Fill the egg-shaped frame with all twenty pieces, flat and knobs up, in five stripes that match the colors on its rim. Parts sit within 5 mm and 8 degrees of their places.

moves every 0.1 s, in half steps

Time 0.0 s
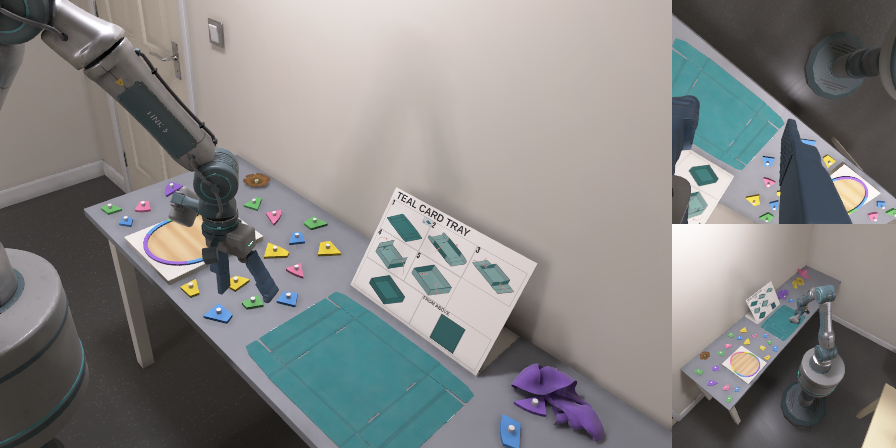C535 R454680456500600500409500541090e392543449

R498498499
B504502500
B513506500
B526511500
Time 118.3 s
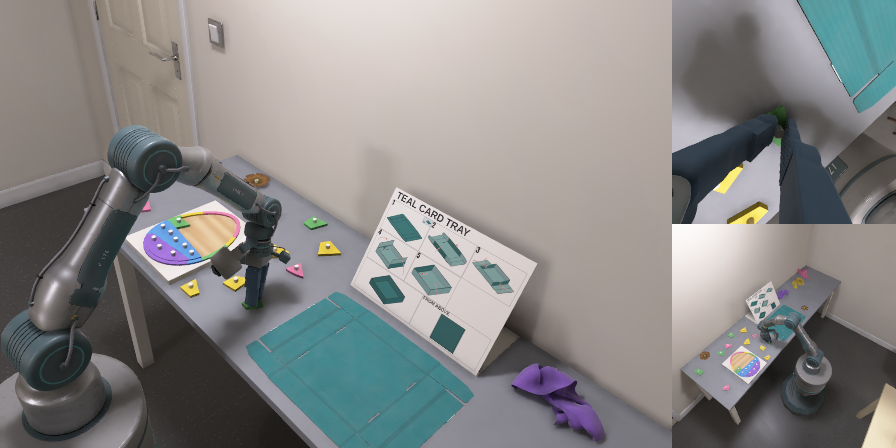C535 R457747518490595470470469410011e414623485

R496454502
R493450505500506500500
R482454515500520500500
R469460533500538500500
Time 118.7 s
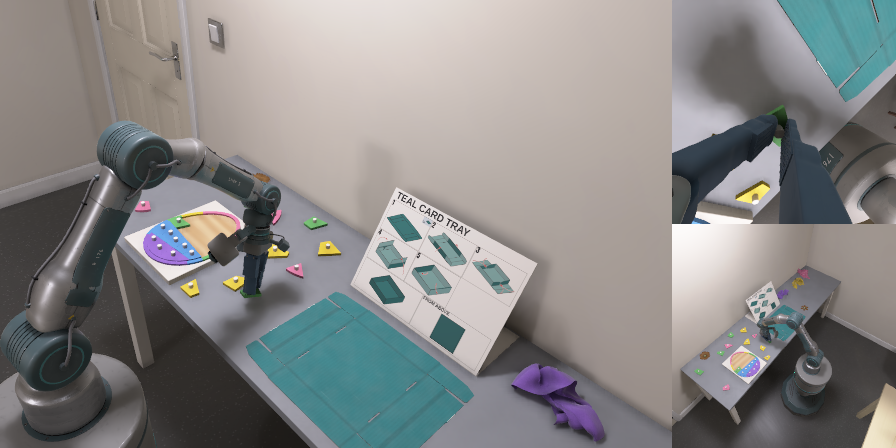C535 R456737520489595471464469412011e411620482

R452474555500562500500
R436488571500580500500
R428496581502592501500
R426498589502596501500
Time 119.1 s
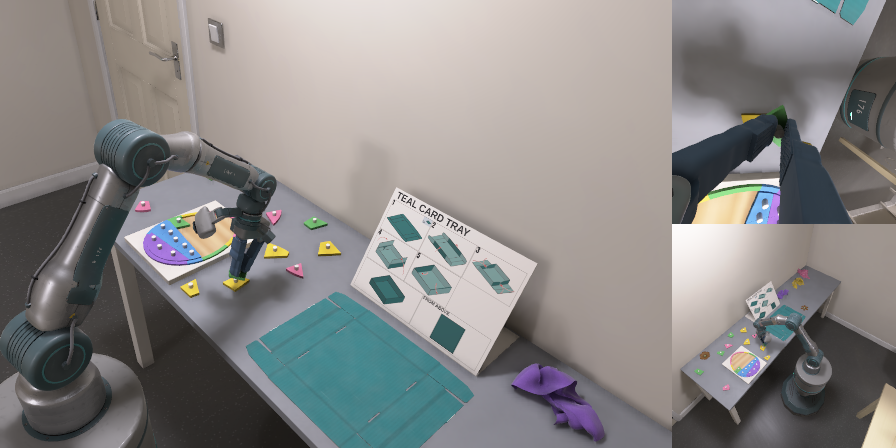C535 R444734535476595481423469444011e409621485

R427498592502598501500
R427498592502600501500
R429498591504600500500
R432498590504600500500
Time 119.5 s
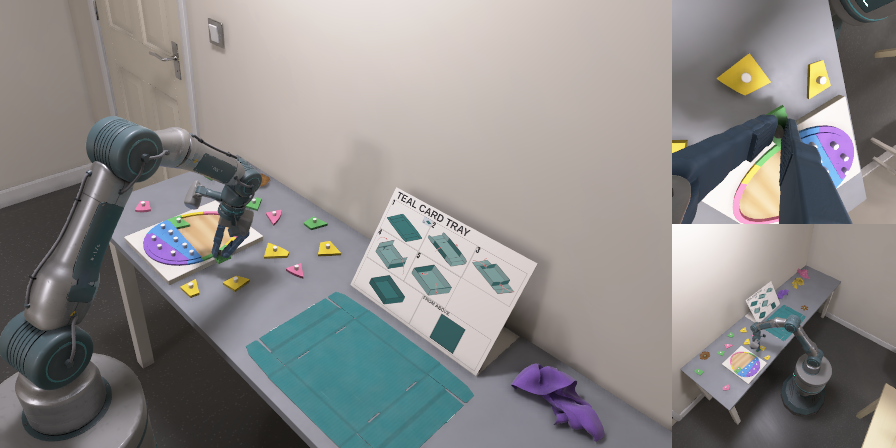C535 R429734555469595502405469511011e404620488

R434498591503600499500
R434498591503600499500
R436498588504598498500
R440496583502596497500
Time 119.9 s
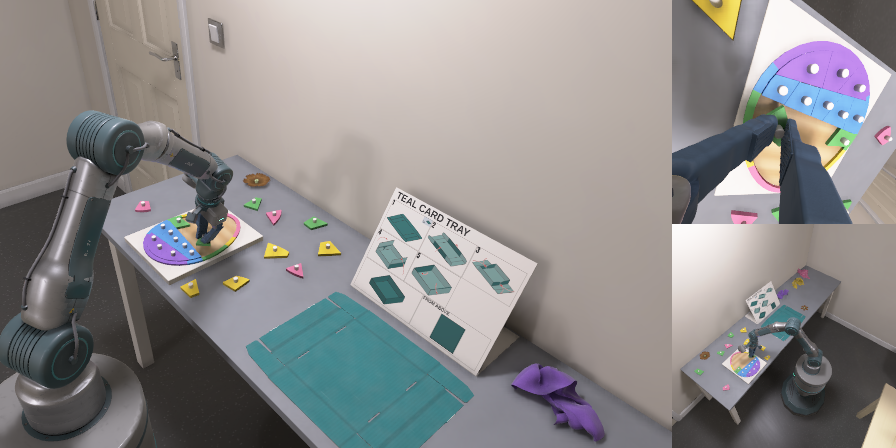C535 R415734575479595522437470572011e395618490

R446498577502588497500
R451500569504580498500
R455500562503572499500
R462500554501564498500
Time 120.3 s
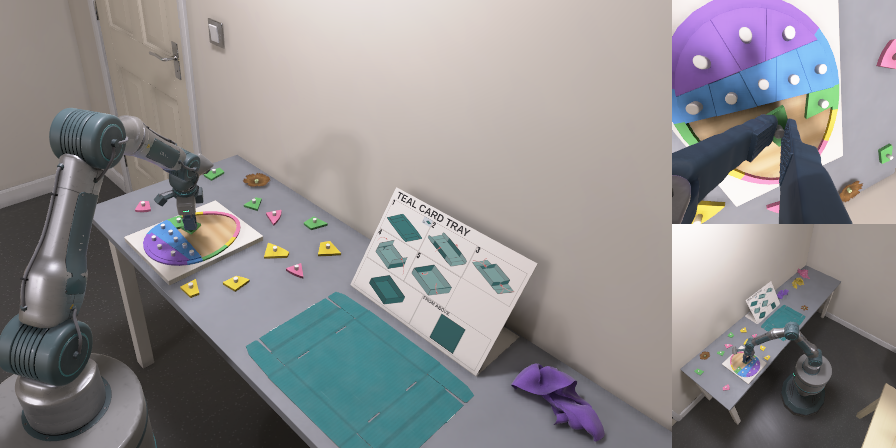C535 R405734590496595530490470595011e386619495

R470504540501550498500
R482504524503530499500
R492500509503514499500
hold
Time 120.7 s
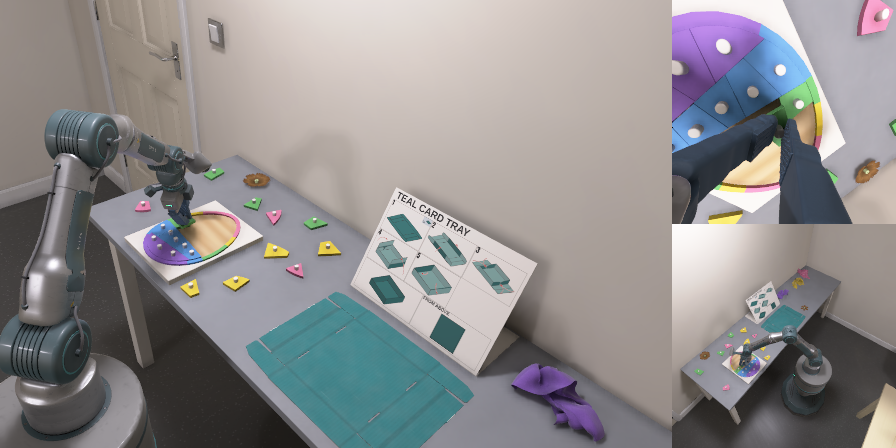C535 R400735597505595530514469594011e382622499

hold
hold
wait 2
R504498498
hold
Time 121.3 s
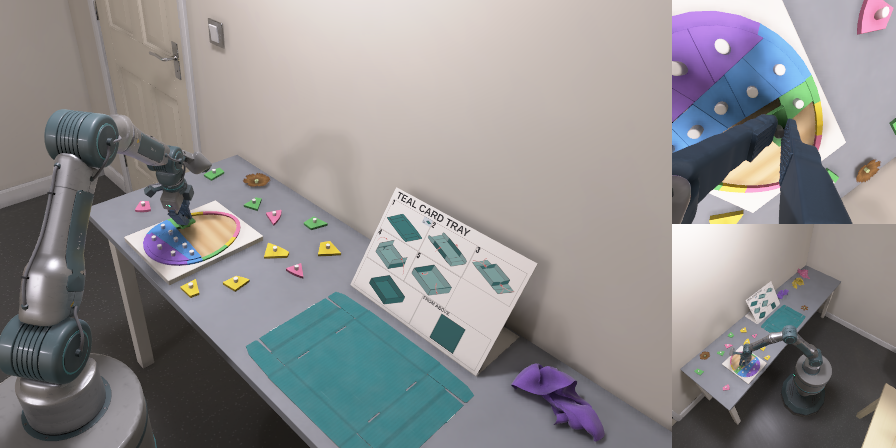C535 R401736597505595530514469594011e382622499

R502498497
hold
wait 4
R499506497
R499514497497498501500
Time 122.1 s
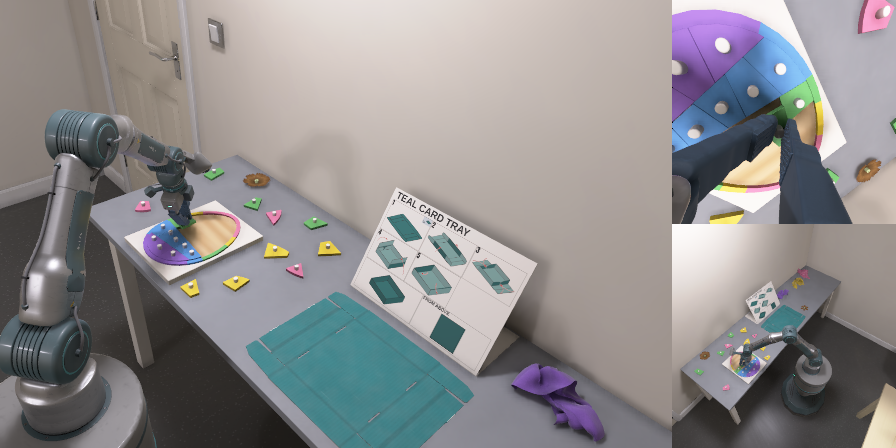C535 R401736597505595530514469594011e382622499

R501520498
R501518498
R499514497
R499510497
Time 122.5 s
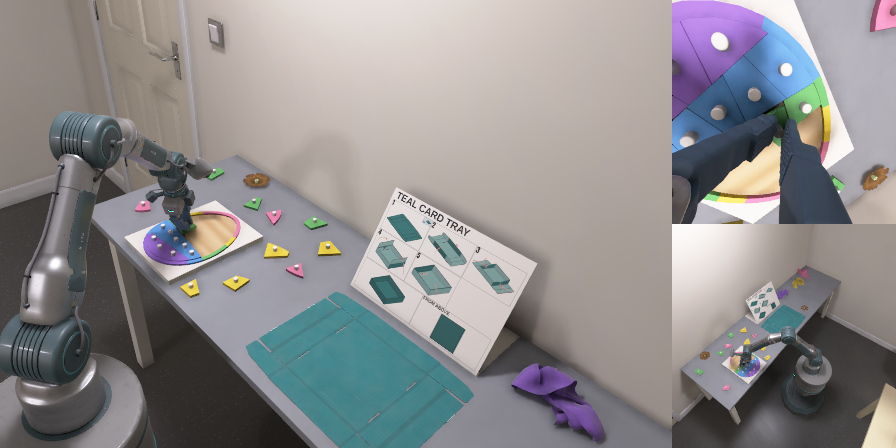C535 R401741597505596529513471595011e382624501

R496508500
R490504501
R492500502
R497500501
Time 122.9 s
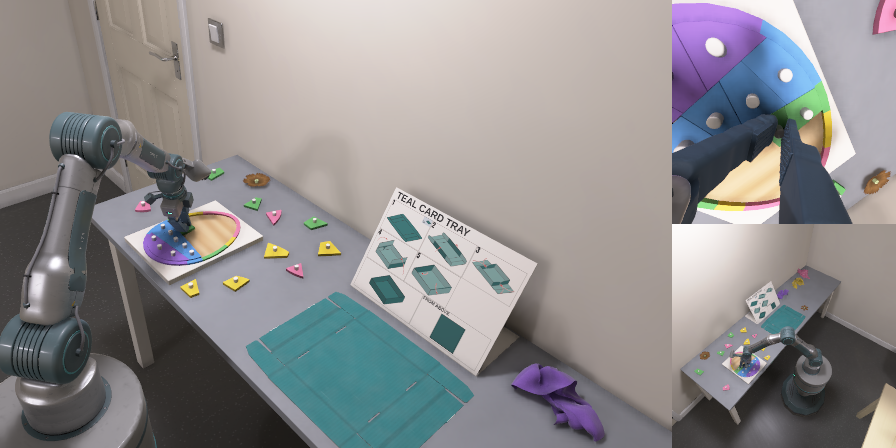C535 R399742597505596529513470595010e382624502

hold
R501498498500500500492
hold
hold
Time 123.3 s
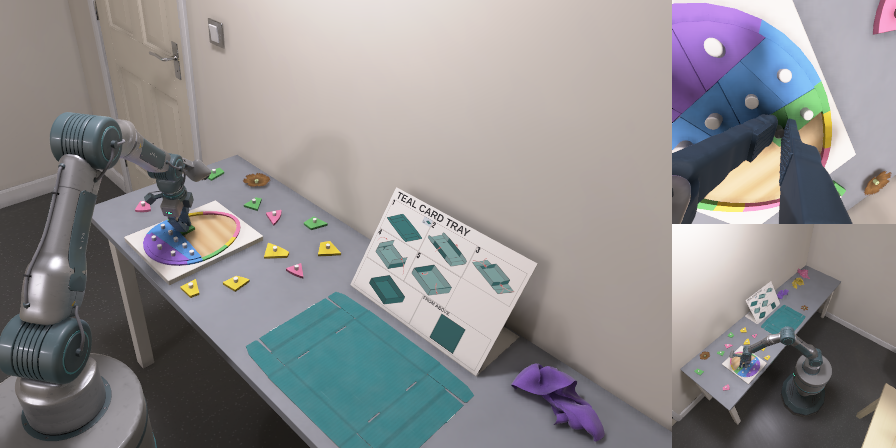C535 R399742597505596529514471595010e382625503

hold
hold
hold
R499498497500500500510
R499498497502500501504
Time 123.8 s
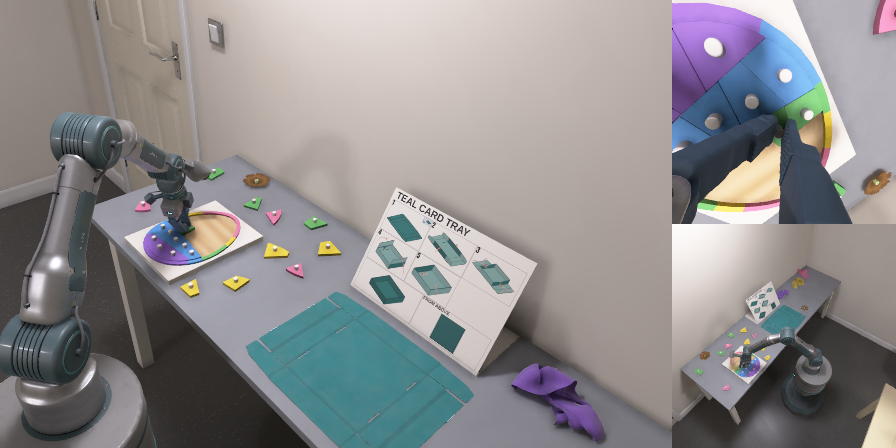C535 R399742597504596529513471595010e382625503

hold
hold
hold
hold
